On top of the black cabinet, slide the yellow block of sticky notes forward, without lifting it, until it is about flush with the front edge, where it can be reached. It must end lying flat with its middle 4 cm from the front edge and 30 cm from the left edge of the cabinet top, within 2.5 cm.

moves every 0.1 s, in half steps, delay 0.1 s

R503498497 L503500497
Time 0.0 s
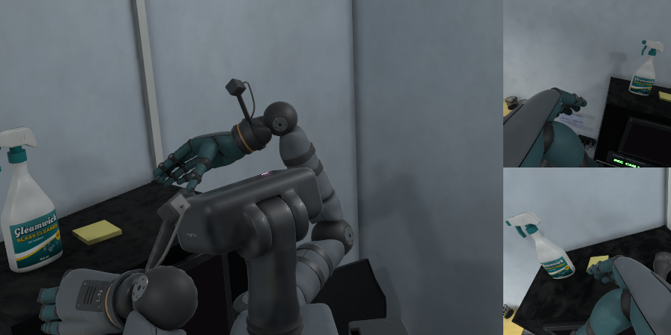C519 R455611559433554450442503582096t515488623i521606624m504606625r487607622l472604602e526648562 L444611446496567574596522486096t515512623i521394624m504394625r487393622l472396602e456634363

Rm500498500
Ri498500500m500481499r500489501l500498501
R503500497i496500500m500456485r500458494l502476507
Ri495500500m502446462r502437467l506446496
Rm502461457r503452448l507440467
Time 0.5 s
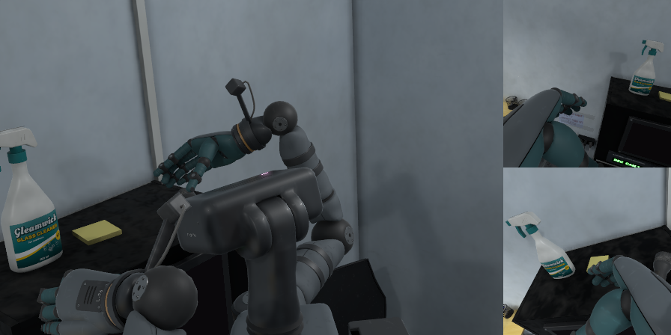C519 R455611559433554450442503582091t515488623i519605624m504582622r487588622l472596606e526647562 L444611446496567574597522486096t515512623i521394624m504394625r487393622l472396602e456634363

Ri498500500m502484471l505464455
Rl501491466
Rm500499494l500501485
Ri500499500m500500495r500500495
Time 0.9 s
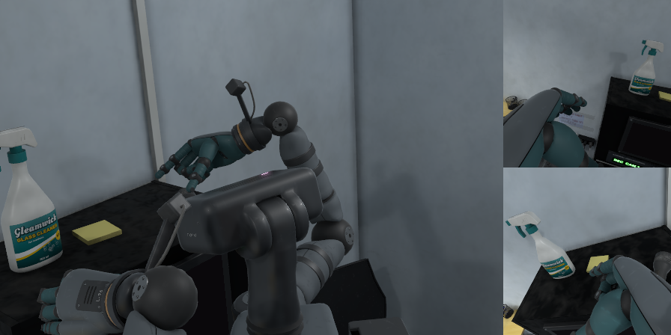C519 R455611558433554450442503582072t515488623i515605624m506543579r490540571l479538565e526648562 L444611446496567574597522486096t515512623i521394624m504394625r487393622l472396602e456634363

R496500504501506499500t500506502i500494502l500501498
R487504512502514496500t500511501i500489501
R475508520500522492500t500511501i500485501
R466512528502530490500t500511500i500489500
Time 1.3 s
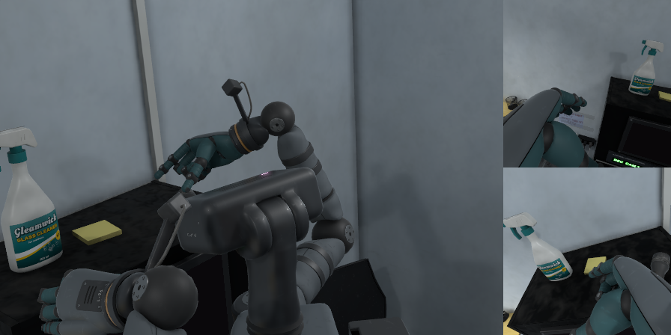C519 R453612560432555453445503583067t515491624i515601625m506543574r490540566l478539560e526646562 L444611446496567574597522485096t515512623i521394624m504394625r487393622l472396602e456634363

R462514533502534490500t500511500i500490500
R462516533500534489500t500511500i500489500
R461516531500534489500t500511500i500489500
R462516533502534490500t500510500i500489500
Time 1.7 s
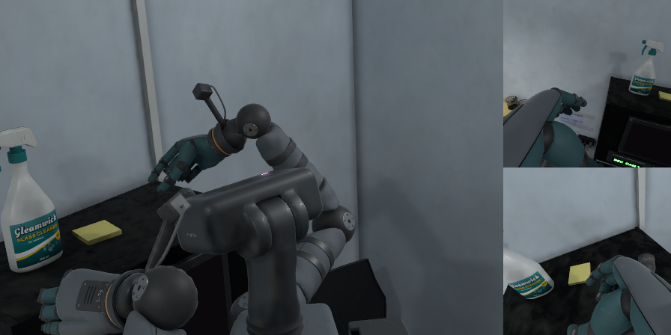C519 R444615568427562471468507595040t515508625i515582626m506543574r490540566l478539560e526639560 L444611446496567574597522486096t515512623i521394624m504394625r487393622l472396602e456634363

R462516533502534490500t500510500i500495500
R461518531500534489500t500509500i500494500
R463520531502534487500t500502499i500493499l501500499
R463520531503534489500t501512497i502481496m500500498r500501498l501500498
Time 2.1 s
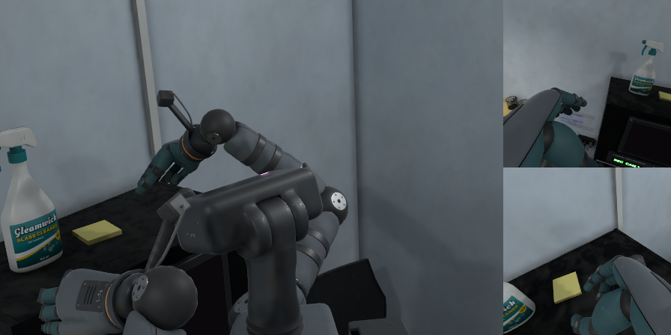C519 R436619575427568488491507599024t515519625i516573626m506543574r490540566l478539560e522629559 L444611446496567574597522486096t515512623i521394624m504394625r487393622l472396602e456634363

R462522530502534490500t500500499i500499500m500500501r500501500l501500500
R462524530502534490500t500509499i500495499m500500499r500500499l500500499
R465528530502534490500t499497501i498509501m500500501r500500501l500500501
R466530528500534489500i499506501
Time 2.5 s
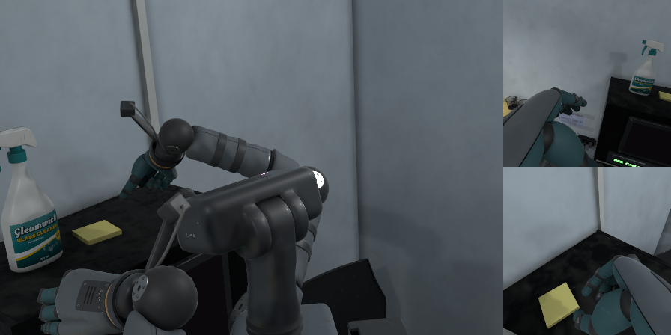C519 R426625585435575510521505598012t516526623i516564625m506543574r490541565l479539559e513618557 L444611446496567574597522486096t515512623i521394624m504394625r487393622l472396602e456634363

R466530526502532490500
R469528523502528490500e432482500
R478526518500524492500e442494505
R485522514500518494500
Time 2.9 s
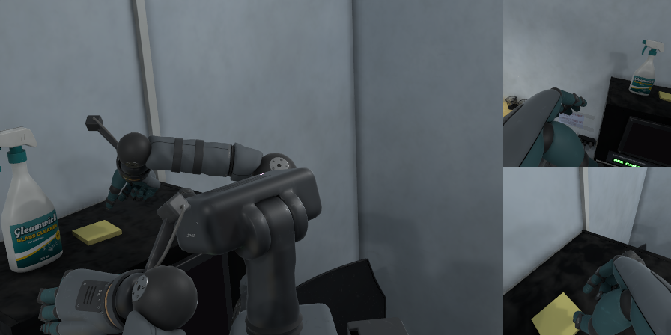C519 R418632591445580525544502590017t515524624i515569626m506543574r490540566l479539560e499611555 L444611446496567574597522486096t515512623i521394624m504394625r487393622l472396602e456634363

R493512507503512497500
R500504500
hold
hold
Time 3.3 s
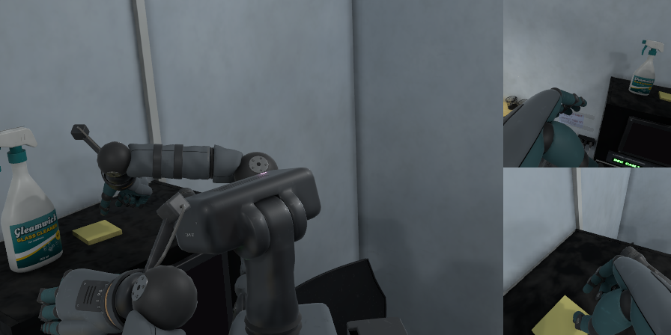C519 R416636594451581531553499585018t515524624i515569626m506543574r490540566l479539560e493610555 L444611446496567574597522486096t515512623i521394624m504394625r487393622l472396602e456634363

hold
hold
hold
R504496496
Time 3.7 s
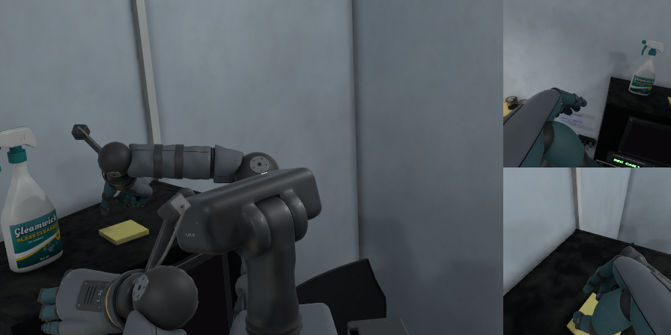C519 R416636594450581531552499585018t515524624i515569626m506543574r490540566l479539560e493610555 L444611446496567574596522486096t515512623i521394624m504394625r487393622l472396602e456634363

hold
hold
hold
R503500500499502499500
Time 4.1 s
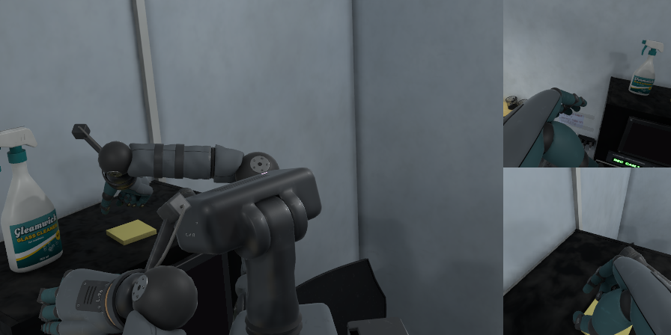C519 R416635594450581531552499585018t515524624i515569626m506543574r490540566l479539560e493610555 L444611446496567574597522485096t515512623i521394624m504394625r487393622l472396602e456634363

R504502510499510499500t500494501i499506500
R505508520500520500500t500492501i499509500
R504524519500526500500t500493500i500507500
R504536513499530499500
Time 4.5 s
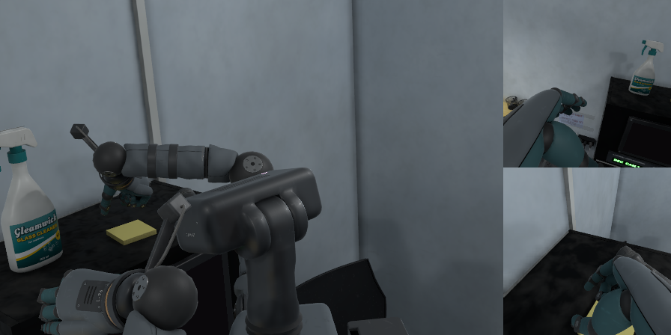C519 R417637597454582535561500579027t515518625i515576626m506543574r490540566l479539560e490610554 L444611446496567574597522486096t515512623i521394624m504394625r487393622l472396602e456634363

R503538506499530499500
R501532499500526500500
R502524496500518500500
R503516497500512500500
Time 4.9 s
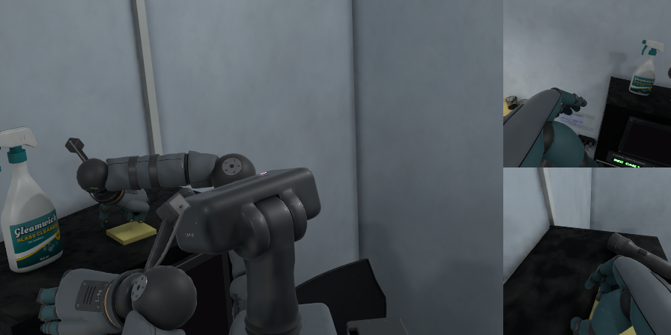C519 R417645599463582543576500565030t515516624i515578626m506543574r490540566l479539560e482610554 L444611446496567574597522486096t515512623i521394624m504394625r487393622l472396602e456634363

R503508497
hold
hold
hold
R506500486
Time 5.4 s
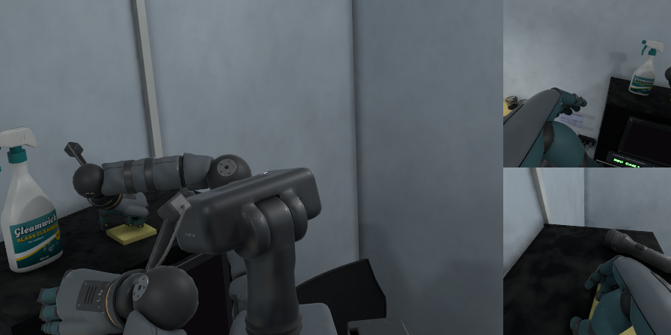C519 R417647599465582545578500562030t515516624i515578626m506543574r490540566l479539560e480610554 L444611446496567574596522486096t515512623i521394624m504394625r487393622l472396602e456634363

R511498474
R516498458499500499500
R519498447
R521496443
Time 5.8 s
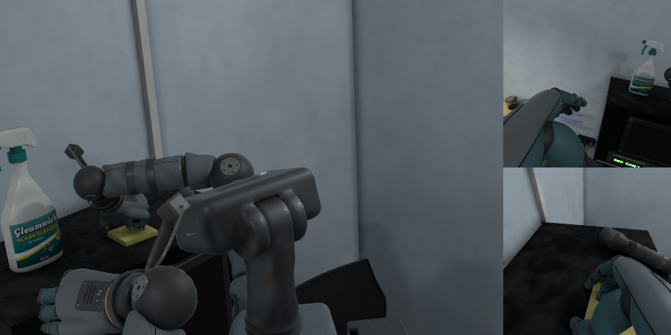C519 R418647594465583544578500562030t516516624i515578626m506543574r490540566l479539560e482609553 L444611446496567574597522485096t515512623i521394624m504394625r487393622l472396602e456634363

R520496446497500500500
R519498450
R516498455
R513498464
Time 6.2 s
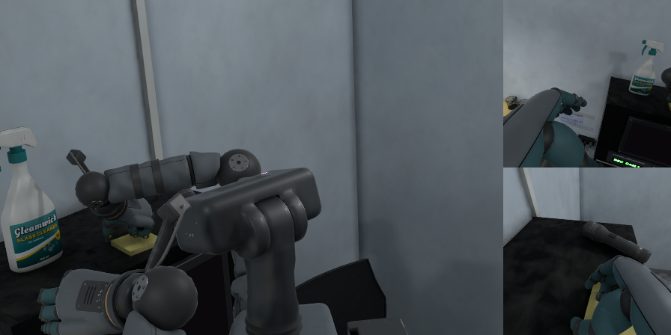C519 R422646582465583543578500562030t515516624i515578626m506543574r490541566l479539560e485607551 L444611446496567574597522486096t515512623i521394624m504394625r487393622l472396602e456634363

R511498474499500499500
R508498485
hold
hold
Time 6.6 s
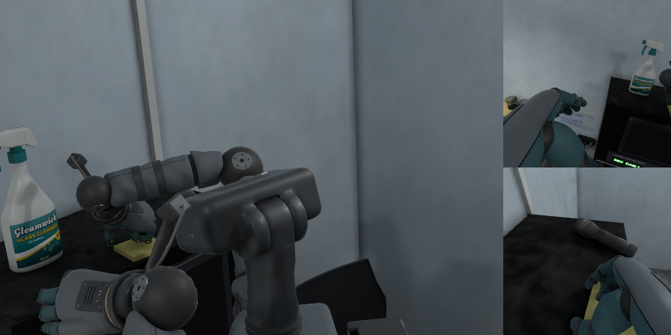C519 R424646576466583543578500562030t515516624i515578626m506543574r490540566l479539560e486606550 L444611446496567574597522485096t515512623i521394624m504394625r487393622l472396602e456634363

hold
R503482500501498501500t500495500i500505500
R504462502503494503500t500489500i500511500
R507442499504490504500t500485500i500515500
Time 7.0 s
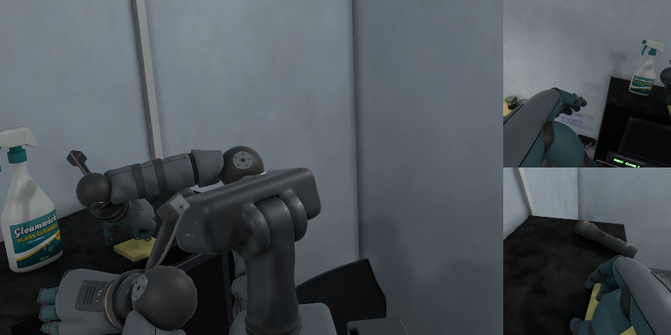C519 R424644577465583543577500563034t515513624i515581626m506543574r490540566l479539560e486605550 L444611446496567574597522485096t515512623i521394624m504394625r487393622l472396602e456634363

R510428496504486504500t500483500i500516500
R516426491506486503500t500484499i500516498
R517430487507486505500t500488499i500510498
R518442484504488504500
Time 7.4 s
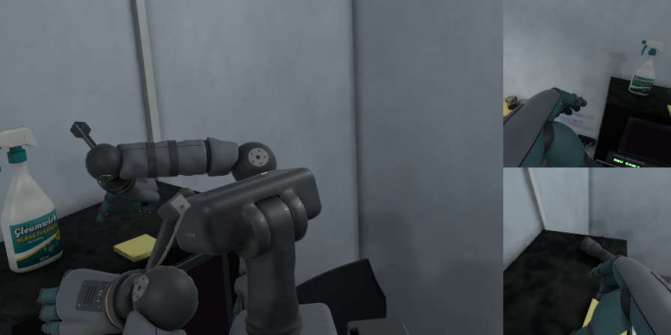C519 R426629575458581542571500571066t515492624i515602625m506543574r490541566l479539560e492603547 L444611446496567574596522485096t515512623i521394624m504394625r487393622l472396602e456634363

R516454485503490503500
R510474490
Ri500501500
hold
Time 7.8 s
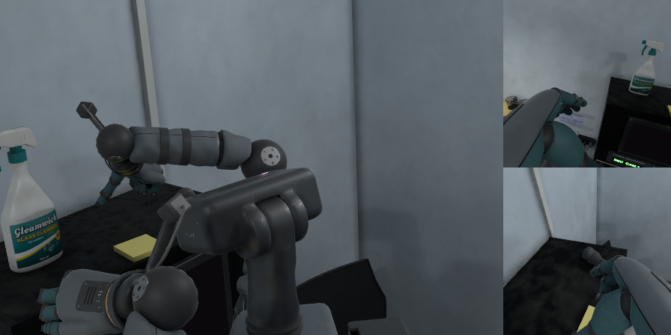C519 R428620573454579541566500575071t515488623i515605624m506543574r490541566l479539560e496602545 L444611446496567574596522486096t515512623i521394624m504394625r487393622l472396602e456634363

hold
hold
hold
hold
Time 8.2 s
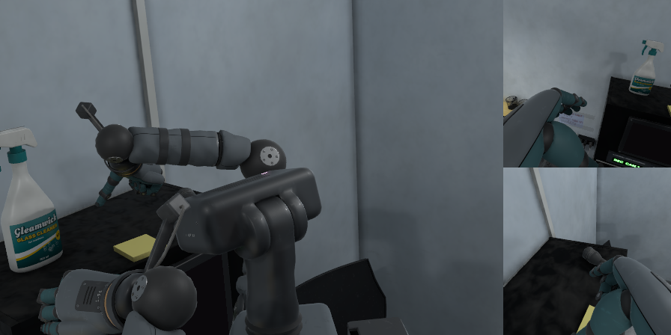C519 R428621573454579541566500575071t515488623i515604624m506543574r490541566l479539560e496602545 L444611446496567574597522486096t515512623i521394624m504394625r487393622l472396602e456634363

R504500499
hold
hold
hold
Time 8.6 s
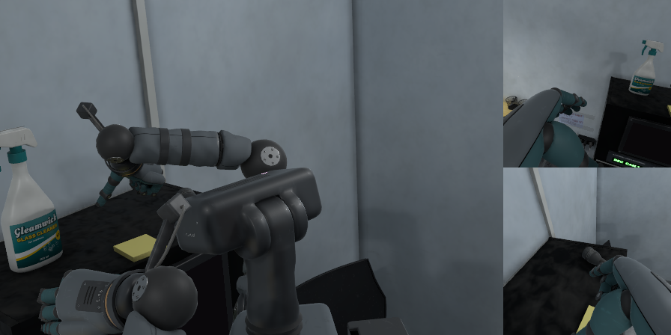C519 R428621573454579541566500575071t515488623i515604624m506543574r490540566l479539560e496602545 L444611446496567574597522486096t515512623i521394624m504394625r487393622l472396602e456634363

done
